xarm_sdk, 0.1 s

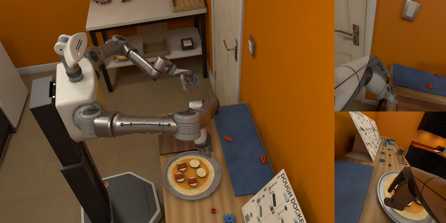R 573 -262 70, 25 -20 -95, -48 -88 6, 7, tips 16 33 134, 17 67 135, 7 47 80, -11 43 71. L 613 147 134, 16 -75 -65, -98 -21 0, 17, tips 16 -27 123, 18 -74 124, 7 -47 80, -11 -43 71. Base. Camera 295 -1196 1330, 8 71 -70, 97 -22 -12
right.set_servo_cartesian([573.3, -262.1, 70.0, 176.4, -18.3, -27.5])
right.set_gripper_position(60)
right.move_thumb(15.7, 33.4, 134.2)
right.move_index(16.7, 66.6, 135.5)
right.move_middle(7.1, 47.1, 80.3)
right.move_ring(-10.9, 43.5, 71.4)
left.set_servo_cartesian([612.6, 147.1, 133.5, 179.7, -49.8, -77.7])
left.set_gripper_position(141)
left.move_thumb(15.8, -27.2, 122.7)
left.move_index(17.7, -73.8, 123.8)
left.move_middle(7.0, -47.3, 79.9)
left.move_ring(-10.8, -43.3, 71.2)
base.move(0.0, 0.0, 0.0)

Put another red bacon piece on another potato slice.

right.set_servo_cartesian([628.7, -217.2, 70.9, 176.8, -23.9, -36.1])
right.set_gripper_position(53)
right.move_thumb(15.7, 34.4, 134.1)
right.move_index(16.7, 65.1, 135.5)
right.move_middle(6.1, 47.1, 80.3)
right.move_ring(-9.9, 43.5, 71.4)
left.set_servo_cartesian([611.9, 147.8, 133.8, 179.8, -49.8, -77.8])
left.set_gripper_position(139)
left.move_thumb(15.6, -27.2, 122.6)
left.move_index(16.9, -73.8, 123.8)
left.move_middle(6.2, -47.3, 79.6)
left.move_ring(-10.9, -43.2, 71.3)
base.move(0.0, -0.1, 0.0)
